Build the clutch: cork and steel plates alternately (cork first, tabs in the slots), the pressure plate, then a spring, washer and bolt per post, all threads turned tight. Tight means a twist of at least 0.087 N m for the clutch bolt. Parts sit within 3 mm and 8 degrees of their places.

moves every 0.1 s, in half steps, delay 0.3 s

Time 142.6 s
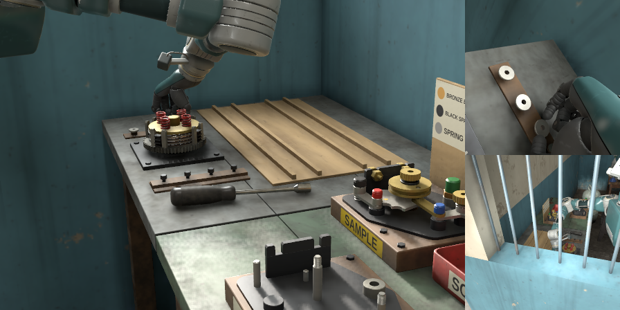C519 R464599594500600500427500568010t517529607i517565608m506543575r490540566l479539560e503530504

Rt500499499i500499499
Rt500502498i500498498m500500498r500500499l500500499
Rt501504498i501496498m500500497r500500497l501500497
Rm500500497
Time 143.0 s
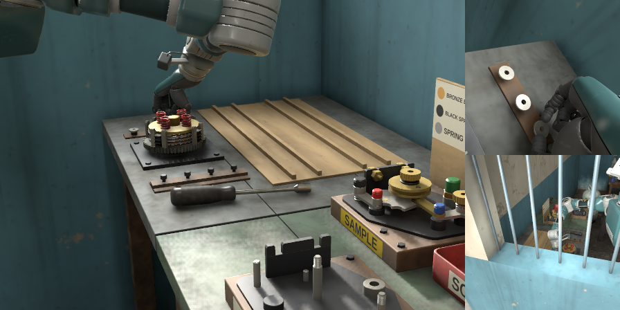C519 R464599594500600500427500568008t517529607i518561608m506543575r490540566l479539560e503530504

Rt501504498m500500497r500500497
Rt500504498i500495498m500500497r500500497l501500497
Rm500500497r500500497
Rm500500497r500500497
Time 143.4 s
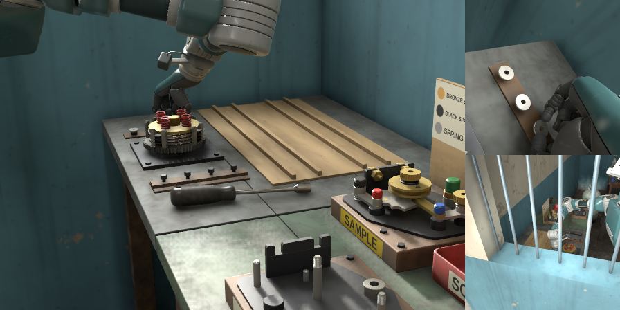C519 R464599594500600500427500568007t518530607i519561608m506544571r490540563l479539557e503530504

R496500501m500500497r500500497l500500498
R497490503
R499478499m500500497r500501498l500500498
R504460483
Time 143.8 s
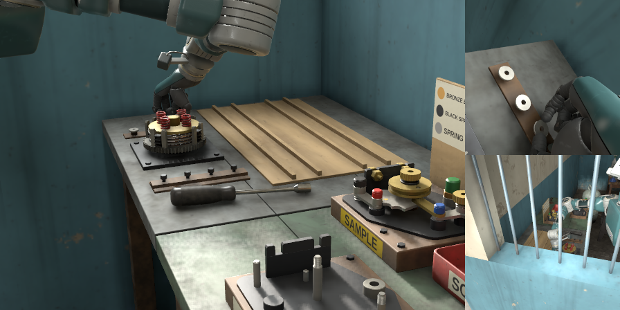C519 R464599594500600500427500568007t518530607i518561608m506544567r491540560l479539554e503530504

R510446464e504464456
R519440440m500501498r499501499l500501499e500458431
R524442422
R529448412
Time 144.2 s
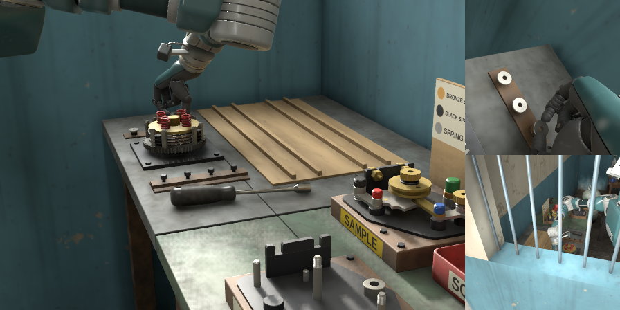C519 R466591590500600500427500568007t518530607i518561608m506544565r491540558l479539552e504526499

R532456410r500501499l500501499
R532470410
R529482412
R522492432r500502499l500501500
